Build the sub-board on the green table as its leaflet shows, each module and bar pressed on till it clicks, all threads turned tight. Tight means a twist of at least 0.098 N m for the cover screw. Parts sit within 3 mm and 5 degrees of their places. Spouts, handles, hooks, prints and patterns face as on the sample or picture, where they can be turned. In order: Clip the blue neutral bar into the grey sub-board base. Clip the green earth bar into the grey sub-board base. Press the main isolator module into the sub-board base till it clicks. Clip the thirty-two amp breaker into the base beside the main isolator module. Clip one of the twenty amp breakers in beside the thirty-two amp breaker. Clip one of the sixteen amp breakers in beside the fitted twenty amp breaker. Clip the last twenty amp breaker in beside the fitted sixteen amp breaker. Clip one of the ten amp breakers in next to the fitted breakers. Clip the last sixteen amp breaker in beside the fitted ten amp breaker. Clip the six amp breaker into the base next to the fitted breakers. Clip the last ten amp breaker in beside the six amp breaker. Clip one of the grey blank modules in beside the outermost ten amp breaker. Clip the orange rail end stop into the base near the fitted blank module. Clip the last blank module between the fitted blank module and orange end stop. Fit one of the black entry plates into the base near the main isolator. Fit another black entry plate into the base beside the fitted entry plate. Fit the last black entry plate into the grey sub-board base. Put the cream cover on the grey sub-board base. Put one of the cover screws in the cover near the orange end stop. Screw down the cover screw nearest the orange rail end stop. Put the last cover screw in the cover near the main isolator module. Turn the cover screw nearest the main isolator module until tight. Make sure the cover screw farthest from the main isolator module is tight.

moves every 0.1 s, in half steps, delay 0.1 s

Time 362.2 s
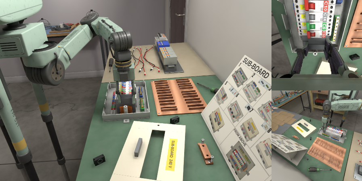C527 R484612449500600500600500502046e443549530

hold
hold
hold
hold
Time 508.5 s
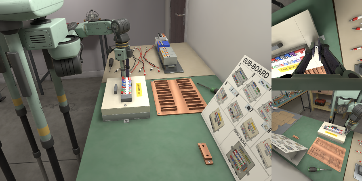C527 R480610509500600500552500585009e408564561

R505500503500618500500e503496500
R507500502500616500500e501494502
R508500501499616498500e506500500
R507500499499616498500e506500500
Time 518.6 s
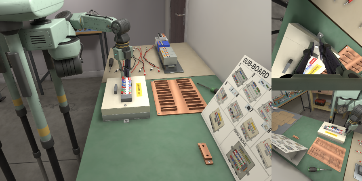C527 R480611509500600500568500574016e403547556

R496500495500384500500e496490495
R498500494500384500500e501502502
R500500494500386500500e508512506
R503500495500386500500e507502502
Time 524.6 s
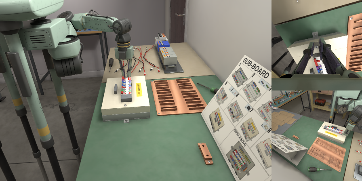C527 R481611510500600500600500501016e404548556

R493500498500388500500e494504500
R495500497500386500500e496494495
R496500495500384500500e497496497
R496500495501386502500e500498500
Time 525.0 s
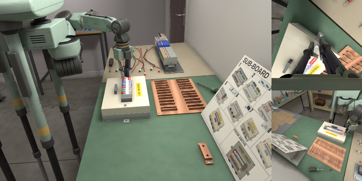C527 R480611509500600500568500574016e403547556

R498500494500386500500e500496497
R499500496500384500500e501502502
R500500494500384500500e503498500
R500500494500386500500e507504502
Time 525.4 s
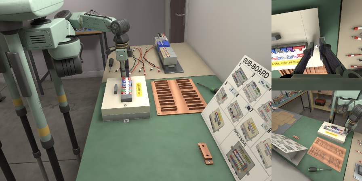C527 R480611508500600500492500600016e403547556

R502500493500386500500e510512505
R503500495500398500500
R505500496500412500500e506496500
R502500499500438500500e510514505
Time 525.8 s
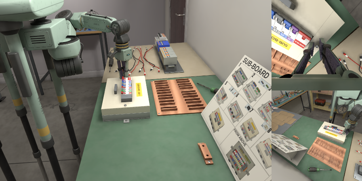C527 R480611507500600500427500568016e404546556

R502500499498460501484
R500500500500482500500
R500500500500494500500
hold
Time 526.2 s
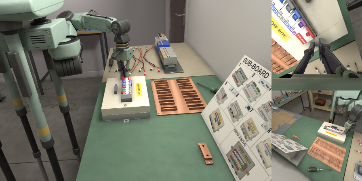C527 R480611507500600500415500553010e405548556

hold
hold
hold
hold
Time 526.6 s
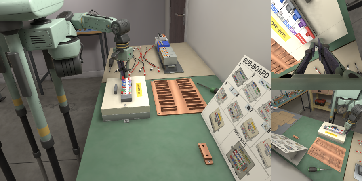C527 R480611507500600500415500553009e405548556

R502500499500504500500
R500500500500518500500
R500500500500536500500
R498500501500568500500
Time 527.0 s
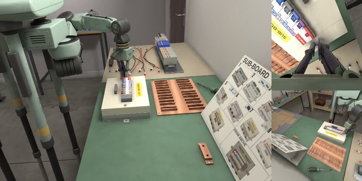C527 R480611507500600500423500563009e406550557

R498500504499594498500e506552516
R498500504499610498500
R500500506499614498500
R500500506499616498500e511550509
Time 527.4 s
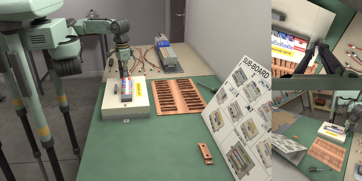C527 R480611508500600500484500599009e408562561

R502500506499616498500e501516502
R502500506500618500500e501506502
R504500505500616500500e498498501
R505500503499616498500e503504500
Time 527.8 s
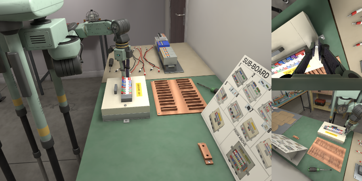C527 R480611509500600500563500578009e408564561

R505500503499616498500e502498499
R507500502499616498500e506504500
R507500499500614500500e504496502
R507500499500614500500e507500502
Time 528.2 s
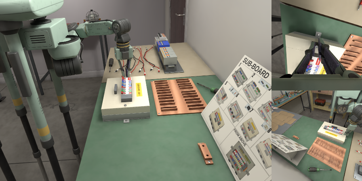C527 R481611510500600500600500506009e409564561

R507500499499616498500e507500499
R507500496499614498500e507504502
R506500495499612498500e507496499
R506500495499616498500e510510502
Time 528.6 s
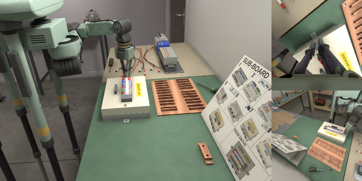C527 R482611509500600501572501431009e410564561

R505500493499614498500e507500499
R503500495499602498500e504500499
R500500494499590498500
R502500496500562500500
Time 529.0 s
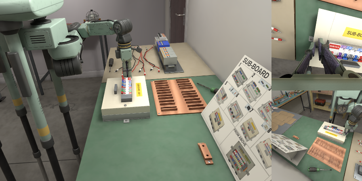C527 R483611508500600501506501400009e412566562

R500500497498540501500
R502500499498520501500
Re500498500
hold
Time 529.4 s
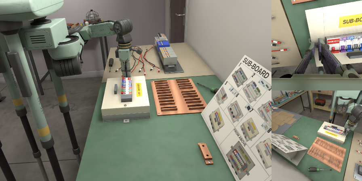C527 R483611508500600500488500401009e414568562

hold
R500500500499500498510
R500500500499500498507
hold
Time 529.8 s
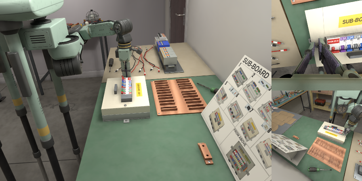C527 R483611508500600500487500401016e413568562

hold
R500502500500496500500
R501500502501482502500
R500500503501462502500
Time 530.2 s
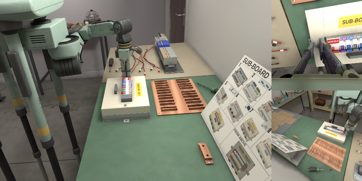C527 R483611508500600500492500400016e413567562

R498500504500432500500e483468493
R498500504502406499500
R497500505500392500500e475450487
R497500505500388500500
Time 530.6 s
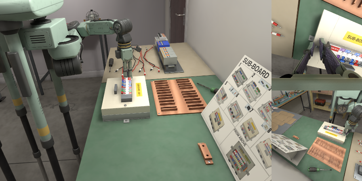C527 R483611508500600500550500414016e410560561

R495500507500384500500e474446483
R495500504500386500500e477444480
R494500502500384500500
R493500501500384500500e485478489
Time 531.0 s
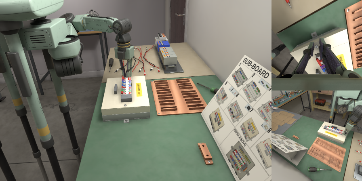C527 R482611509500600500598500479016e405548557

R493500501500386500500e490492495
R495500497500386500500e494502500
R495500497500386500500e496494495
R496500495500384500500e496496498
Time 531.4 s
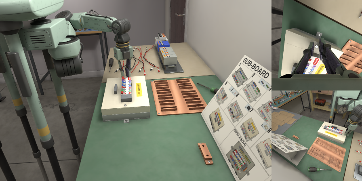C527 R481611509500600500582500557016e403547556

R496500495500382500500e499498498
R498500494500384500500e499496498
R498500494500384500500e503502500
R499500496500384500500e503500500
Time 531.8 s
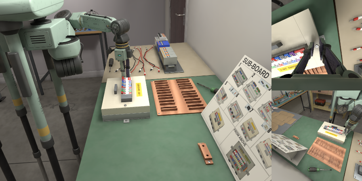C527 R480611508500600500512500599016e403547556

R500500494498384501500e507504502
R503500495498388501500e510510505
R503500495500396500500e508500501
R505500496500414500500e506496500
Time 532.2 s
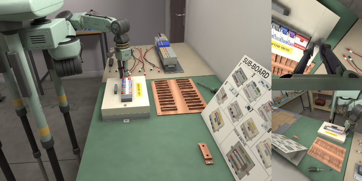C527 R480611507500600500437500578016e404547556

R502500496500438500500e507508505
R502500499500462500484
R500500500500482500500
hold
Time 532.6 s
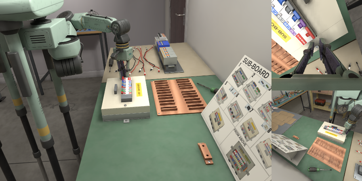C527 R481611506500600500416500554013e405548556

hold
R502500499500500500500
hold
hold
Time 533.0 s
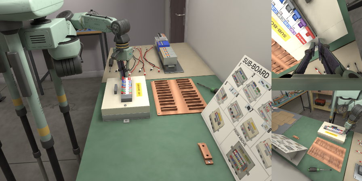C527 R480611507500600500415500553009e405547556

hold
R500500500500504500500
R500500500500518500500
R500500500500536500500
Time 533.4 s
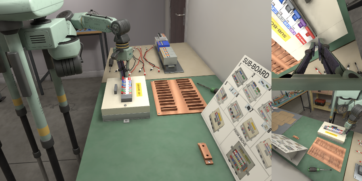C527 R480611507500600500418500557009e405548557

R498500501500566500500
R498500504499596498500
R498500504499612498500e509560516
R500500506500614500500
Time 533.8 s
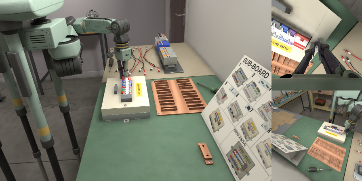C527 R480611507500600500465500594009e406558560

R500500506500616500500e514546509
R500502506498616501500e505520503
R502500506500616500500e501506502
R502500506500618500500e500498500
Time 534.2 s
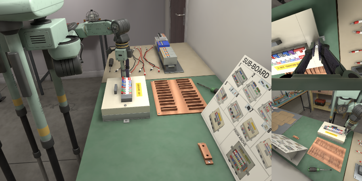C527 R480611509500600500544500590009e408564561

R504500505500618500500e504506502
R505500503500616500500e506498500
R507500502499616498500e506502500
R507500502499616498500e504496499
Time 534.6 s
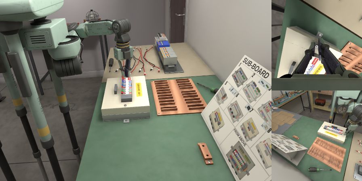C527 R481611509499600500596501527009e409564561

R507500502499616498500e504504502
R507500499500616497500e507498499
R506500498500618497500e510504499
R507500496500614500500e507494502
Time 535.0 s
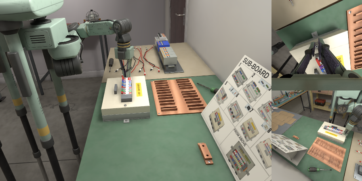C527 R482611509500600500584500446009e410564561

R506500495500614500500e511508504
R505500493499614498500e506500500
R502500493499606498500e503500500
R500500494499590498500
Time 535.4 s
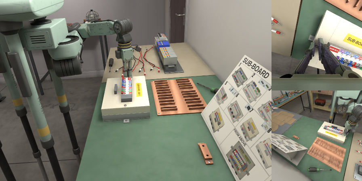C527 R483611508500600500521500402009e412564562

R502500496500564500500
R500500497498540501500e508518503
R500500497500520500500
hold
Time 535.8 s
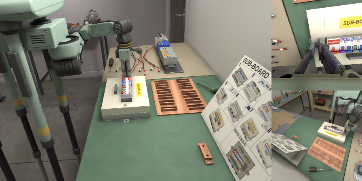C527 R483611508500600500489500401009e413568562

R500500500500502500500
hold
hold
R500500500500500500510
R500500500500500500507
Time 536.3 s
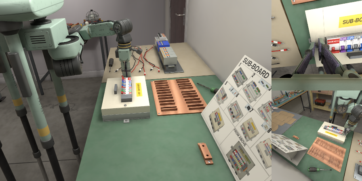C527 R483611508500600500488500401010e413568562

hold
hold
R500502500500496500500
R500500500500482500500
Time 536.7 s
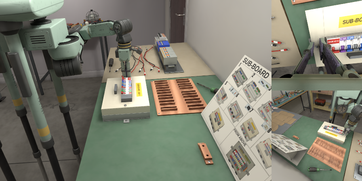C527 R483611508500600500489500401016e413568562

R500500503500464500500e492482497
R501500504500434500500
R500500506500406500500e479456491
R497500505500390500500
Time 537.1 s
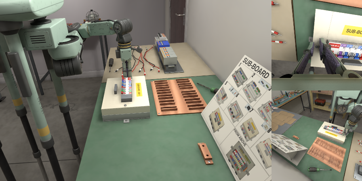C527 R483611508500600500532500405016e411562561

R497500505500386500500e474446485
R495500504500386500500
R493500504500386500500e474446480
R493500501500386500500e476444479
